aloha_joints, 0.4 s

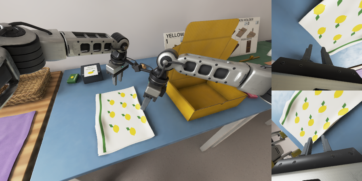R joints 81 27 -86 96 -84 77 -9, 422 -18 78, -12 31 -94, 96 -22 -19, 31. L joints 97 14 -110 61 -85 81 -75, 576 126 80, 9 17 -98, -85 52 1, 30. Torso joints 359. Base. Head 3 43. Camera 123 4 437, 73 4 -68, 5 -100 0
[1.693, 0.241, -1.918, 1.065, -1.491, 1.412, -1.310, 0.28, 1.420, 0.479, -1.496, 1.672, -1.472, 1.345, -0.155, 0.28, 0.359, 0.000, 0.000, 0.000, 0.050, 0.750]

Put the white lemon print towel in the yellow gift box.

[1.703, 0.630, -1.858, 1.523, -1.424, 1.277, -0.807, 0.28, 1.417, 0.346, -1.480, 1.445, -1.480, 1.372, -0.732, 0.28, 0.359, 0.000, 0.000, 0.000, 0.048, 0.750]
